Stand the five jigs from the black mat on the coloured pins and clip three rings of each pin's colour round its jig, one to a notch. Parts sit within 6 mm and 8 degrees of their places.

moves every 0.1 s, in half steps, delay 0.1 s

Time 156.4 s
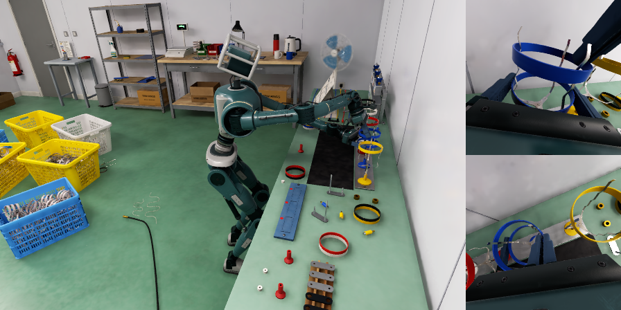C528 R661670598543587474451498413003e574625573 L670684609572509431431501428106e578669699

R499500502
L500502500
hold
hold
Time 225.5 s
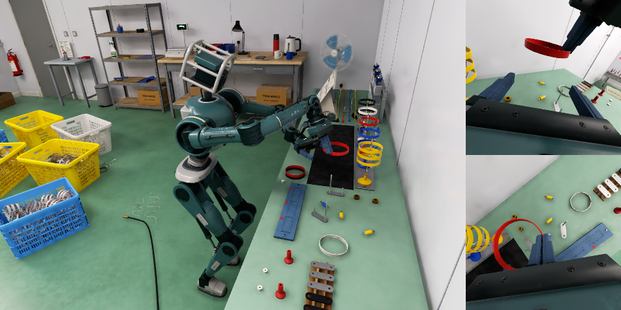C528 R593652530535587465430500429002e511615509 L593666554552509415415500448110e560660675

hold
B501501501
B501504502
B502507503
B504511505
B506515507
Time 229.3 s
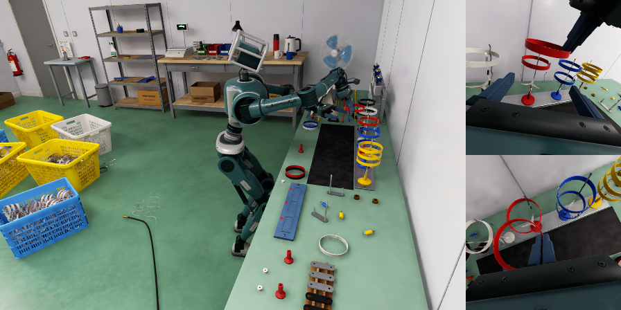C528 R656652647543587476452500412002e583615605 L650666670573509432432500427110e585660778

R540504479 L536506483
R563510468 L561510473
R573510463503502500500 L573512465501502498500
R564512466 L578512459
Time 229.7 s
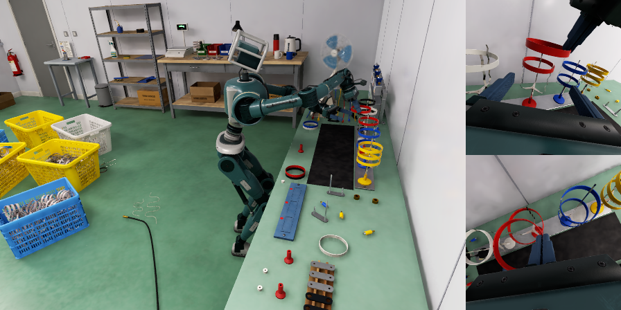C528 R665654642543587476452500413002e584617607 L659667666573509432432500427110e588661773

R547512474 L578508454
R525512487 L570504450
R510512495 L565502448
R502510501 L555502450
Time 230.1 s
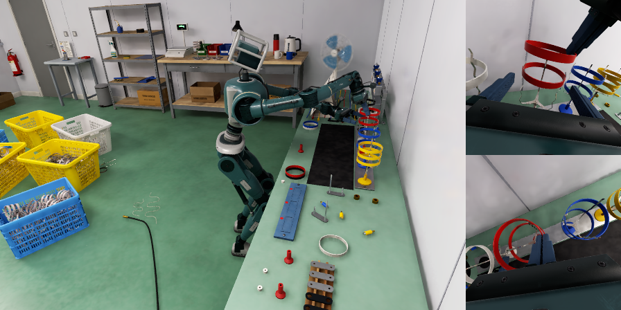C528 R674656637543587477451501413002e586620613 L674669656572509432431501427110e592661758

R500508500 L548500454
L535498467
L524498479
L512500489
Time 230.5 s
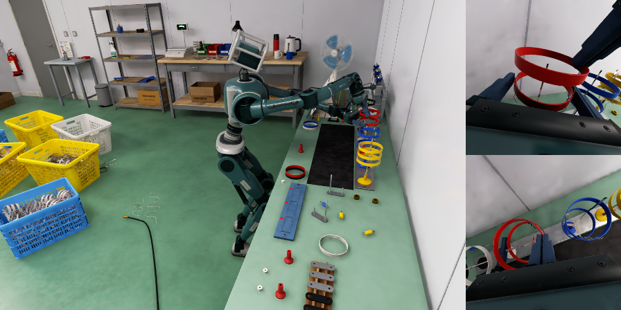C528 R674658637543587477451501413002e587621612 L683669648572509432431501427110e594659743

hold
hold
L500500503500500500490
hold
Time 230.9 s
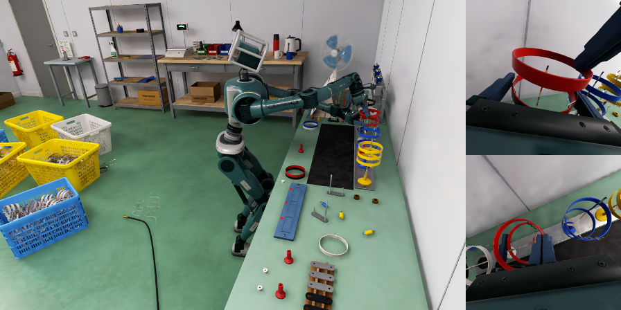C528 R674658637543587477451501413002e587621612 L684669647573509432431501427109e594659740

L500500500
hold
L500502500500500500492
L500508500
L500516500
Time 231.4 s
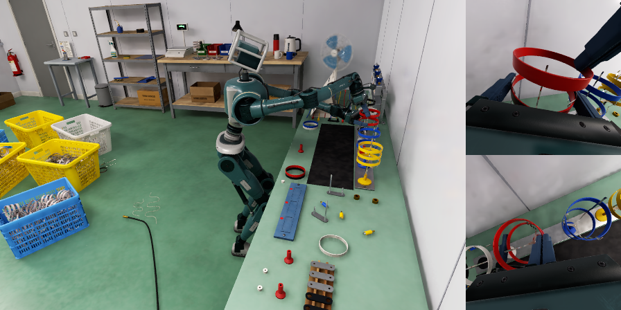C528 R674657637543587477451501413002e587621612 L684669647572509432431501427106e594659740

L500528500
L500536500
L500540500
L500536500
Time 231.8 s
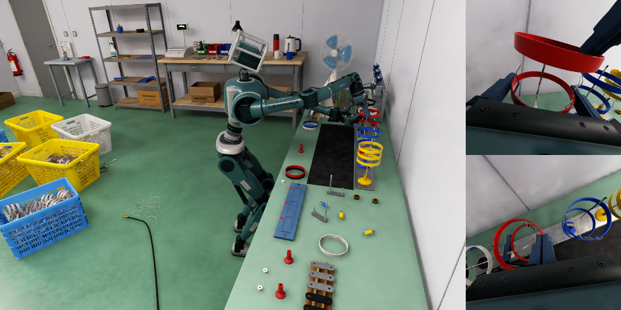C528 R674657637543587477451501413002e587621612 L684675647572509432431501427106e593663739

L500528500
L500520500
L502514501
hold
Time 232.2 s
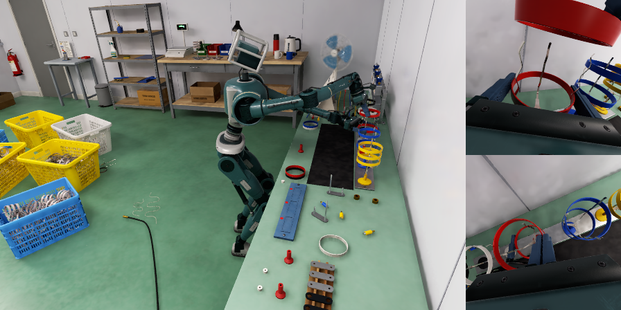C528 R674657637543587477451501413002e587621612 L684680647572509432431501427106e591668737

L500500500
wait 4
L498500499
hold
hold
